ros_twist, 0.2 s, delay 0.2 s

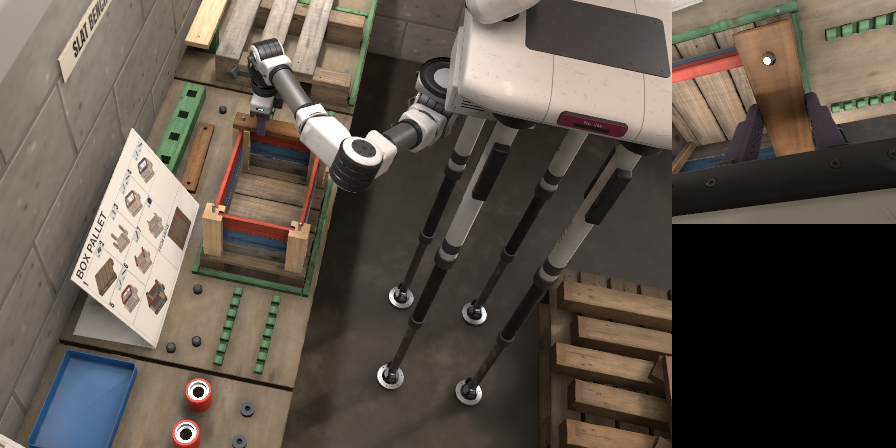R 648 38 232, 0 0 -100, 0 -100 0, 43. Base. Camera 413 1268 1583, 0 -59 -81, -98 -17 12

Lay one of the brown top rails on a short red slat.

twist: {linear: {x: 0.001, y: 0.001, z: 0.005}, angular: {x: 0.00, y: 0.00, z: 0.00}}
gripper: {position: 0.055}
cmd_vel: {linear: {x: 0.000, y: 0.000}, angular: {z: 0.00}}
